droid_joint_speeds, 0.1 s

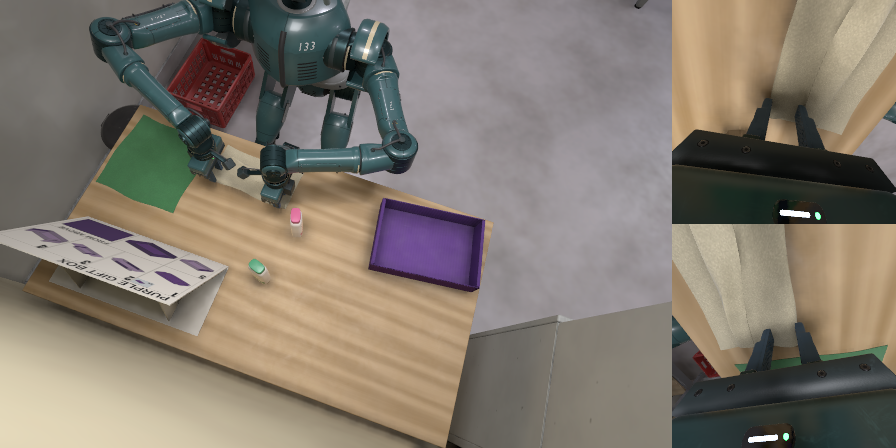R joints 109 30 -109 101 -76 78 -23, 447 -103 843, 0 1 -100, 100 -1 0, 31. L joints 95 31 -91 99 -86 90 -22, 458 100 843, 1 0 -100, -100 0 -1, 34. Torso joints 249. Base. Camera 859 347 1883, -34 -6 -94, -32 94 5

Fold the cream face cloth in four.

[-0.02, 0.00, -0.01, 0.00, -0.02, -0.02, 0.00, 0.72, -0.02, 0.00, -0.01, 0.00, -0.02, -0.02, 0.00, 0.70, 0.000, 0.000, 0.000, 0.00]
